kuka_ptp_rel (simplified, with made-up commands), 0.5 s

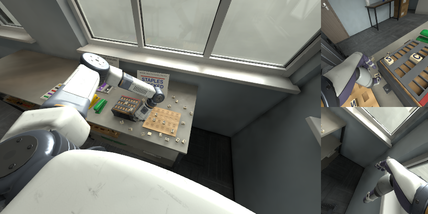R joints 16 141 -51 130 -38 8 157, 346 -471 304, 0 0 -100, 100 0 0, 96, tips 15 -12 123, 21 106 124, 4 106 125, -13 107 122, -28 104 102. L joints 84 35 -125 89 97 -93 -129, 417 314 54, 7 40 -91, 98 -19 0, 17, tips 15 -25 124, 15 -70 126, 7 -43 74, -10 -40 66, -21 -39 59. Torso joints 751. Base. Head 22 53. Camera 119 28 674, 56 23 -80, 38 -93 0

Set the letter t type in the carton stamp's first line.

R: PTP_REL {A1 -0.08, A2 -0.02, A3 0.04, A4 -0.02, A5 0.00, A6 -0.03, A7 0.02}
L: PTP_REL {A1 -0.49, A2 -1.11, A3 -1.48, A4 -1.11, A5 0.37, A6 1.73, A7 -0.20}
L: GRIP(8.6)
L: SET_thumb({thumb_x 0.5, thumb_y -5.0, thumb_z -1.0})
L: SET_index({index_x 0.7, index_y 5.7, index_z -1.0})
L: SET_little({little_x 0.1, little_y 0.5, little_z -1.0})
